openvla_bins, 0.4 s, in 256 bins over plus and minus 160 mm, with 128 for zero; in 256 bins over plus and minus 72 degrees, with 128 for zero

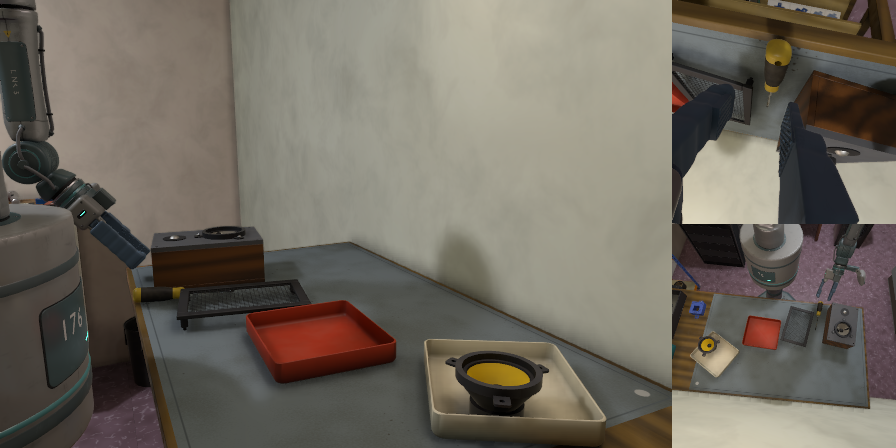R -380 57 1025, 66 68 32, -27 -18 95, 50. Base. Camera 1140, -2 -98 -19

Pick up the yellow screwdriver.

131 135 131 133 131 106 143 128 128 128
